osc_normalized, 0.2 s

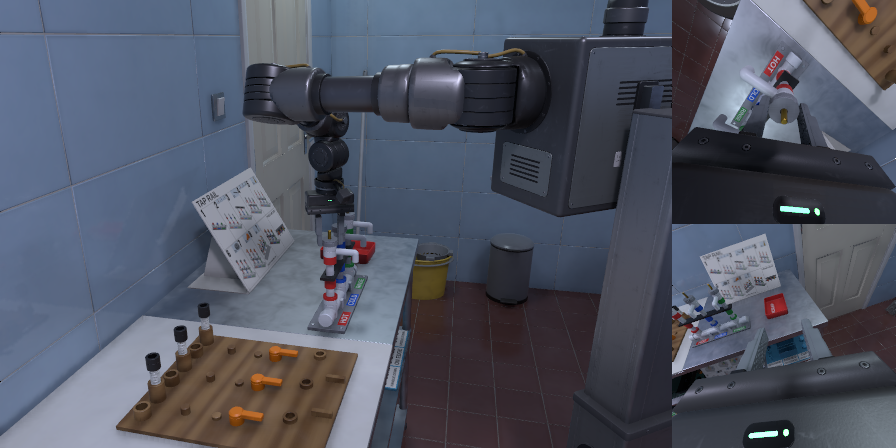R 604 -215 294, 66 67 -35, 71 -70 0, 48. L 481 361 222, 0 0 -100, 19 98 0, 39. Camera -646 788 682, 88 -35 -33, -37 -93 -1

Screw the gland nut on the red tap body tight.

[0.000, 0.000, 0.000, 0.000, 0.000, 0.000, 0.13, 0.000, 0.000, 0.000, 0.001, 0.000, -0.554, 0.98]
